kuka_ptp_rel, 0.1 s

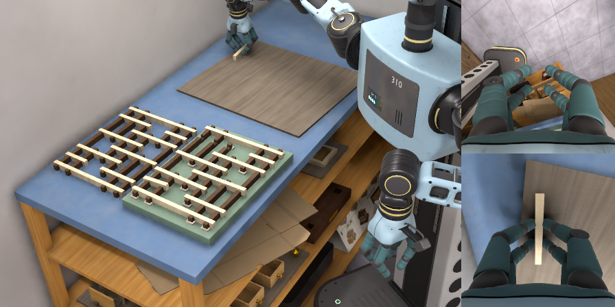R joints 63 102 -100 39 -65 70 -13, 110 -811 825, -10 -9 -99, -61 79 -1, 7, tips 18 -10 130, 19 13 131, -19 12 130, -19 -11 130. L joints 72 91 -62 132 -83 97 45, 342 330 945, 1 -1 -100, 100 5 1, 20, tips 19 18 131, 19 -18 131, -19 -18 131, -19 18 131. Torso joints 626. Base. Camera 956 1053 1911, -31 -74 -60, -90 42 -6

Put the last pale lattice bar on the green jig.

R: PTP_REL {A1 -0.17, A2 0.59, A3 1.07, A4 0.51, A5 -0.80, A6 0.50, A7 0.16}
R: GRIP(0.0)
